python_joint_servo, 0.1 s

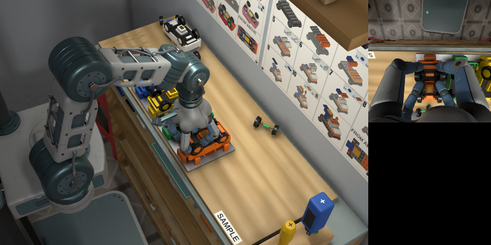R joints 94 -103 13 114 0 52 -42, 396 -112 104, 3 0 -100, 64 77 2, 49, tips 0 -33 157, 34 0 157, 0 35 157, -35 0 157. Torso joints 547. Base. Camera 51 -813 1135, 26 57 -78, 91 -42 0
arm.servo_j([1.633, -1.791, 0.221, 1.987, 0.004, 0.908, -0.725])
arm.gripper.move(0.049)
arm.move_thumb(0.000, -0.033, 0.157)
arm.move_index(0.034, 0.000, 0.157)
arm.move_middle(0.000, 0.035, 0.157)
arm.move_ring(-0.035, 0.000, 0.157)
torso.move(0.547)
base.move(0.000, 0.000, 0.000)

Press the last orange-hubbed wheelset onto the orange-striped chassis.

arm.servo_j([1.633, -1.790, 0.217, 1.987, 0.003, 0.912, -0.725])
arm.gripper.move(0.034)
arm.move_thumb(0.000, -0.029, 0.156)
arm.move_index(0.029, 0.000, 0.155)
arm.move_middle(0.000, 0.029, 0.155)
arm.move_ring(-0.029, 0.000, 0.155)
